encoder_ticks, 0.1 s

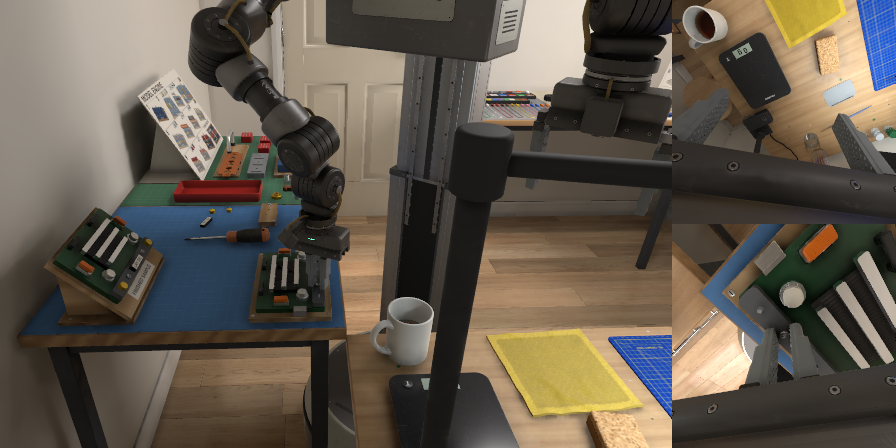R joints 67 -6 -125 81 -54 -18 -13, 375 -6 45, 0 0 -100, 20 -98 0, 14. L joints -42 132 17 127 -46 6 152, 398 412 362, 0 0 -100, 0 100 0, 110. Torso joints 926. Camera 998 479 590, -72 -51 -47, -59 81 2
2808,1980,621,2970,1430,1842,1901,14,1568,3555,2243,3491,1519,2121,3774,110,926

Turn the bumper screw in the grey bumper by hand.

2811,1976,612,2968,1438,1847,1535,14,1565,3554,2243,3491,1520,2119,3774,110,927
